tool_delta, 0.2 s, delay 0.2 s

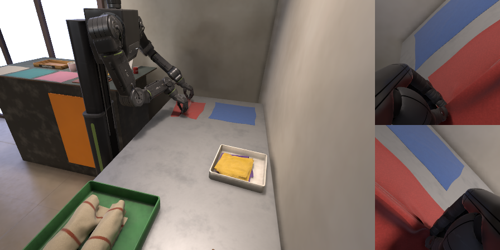R -11 549 1206, 9 100 -1, 98 -9 -16, 0, tips 13 33 103, 14 46 105, 3 43 105, -11 38 102, -23 40 92. L 23 547 1419, 8 100 -1, -98 8 16, 0, tips 13 -38 102, 16 -48 105, 3 -46 104, -11 -42 102, -23 -44 92. Base. Camera 1383, 1 48 88, 100 -3 0

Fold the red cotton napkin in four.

R500504481496500500500t502519492i502486494m501495497r500500500l500501500 L500497480504501500500t502484492i500513495m500503498r500500500l500500500 B500500500
